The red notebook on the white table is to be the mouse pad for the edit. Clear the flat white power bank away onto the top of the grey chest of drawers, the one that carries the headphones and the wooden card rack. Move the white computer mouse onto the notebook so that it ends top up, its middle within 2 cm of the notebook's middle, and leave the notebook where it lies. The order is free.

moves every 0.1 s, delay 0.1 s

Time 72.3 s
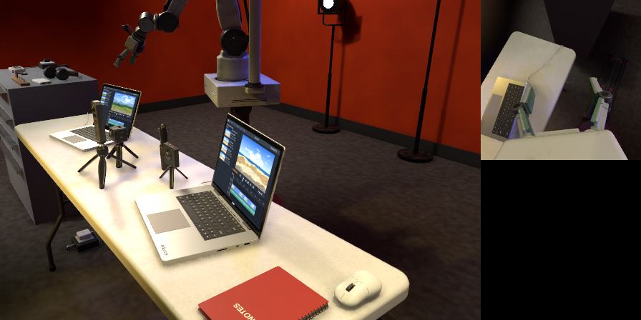C520 R357568760443580521535500594105e469431760

B477557533
B478559534
B479562535
B480564536
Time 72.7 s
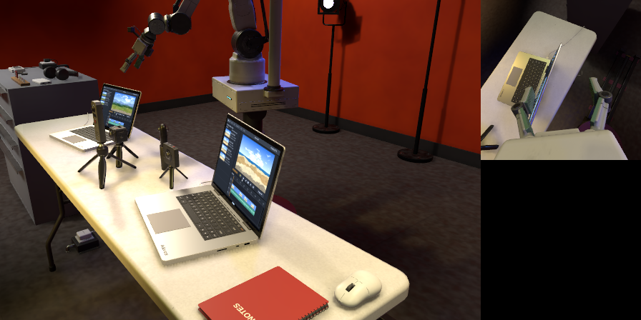C520 R374568723441580515525500597105e486431736

B481567537
B482569538
B484571539
B487572539
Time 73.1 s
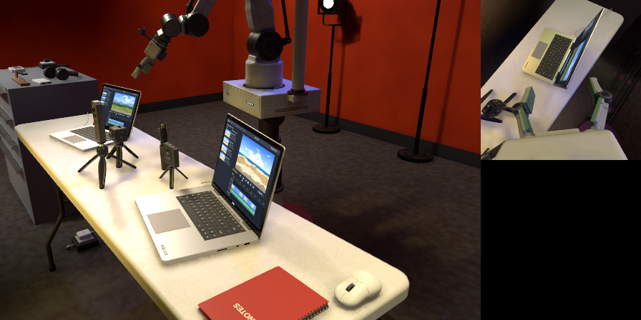C520 R396568683440580508514500599105e505431709

B488573539
B490574539
B493575539
B494576540
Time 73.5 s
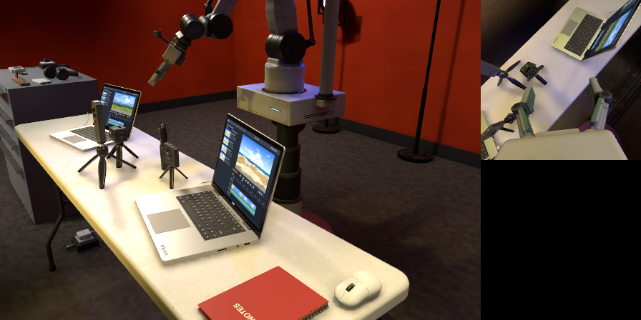C520 R421568640439580501502500600105e526431680

B496576540
B500576540
B502575539
B503574539
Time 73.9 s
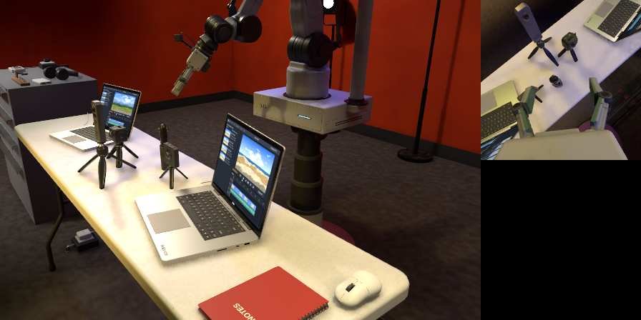C520 R447568598440580494490500599105e549431650

B506573538
B509571538
B510569538
B511568537
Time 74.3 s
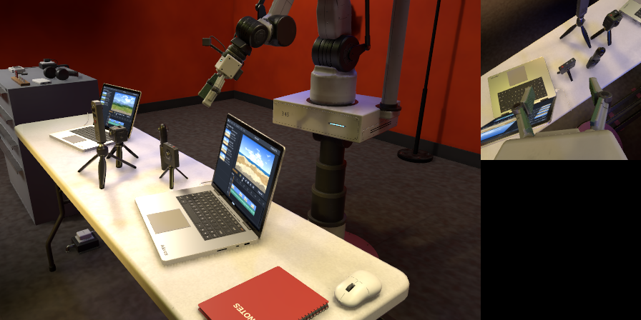C520 R475568558441580487478500598105e570431622

B513566536
B515563535
B516560534
B516558533
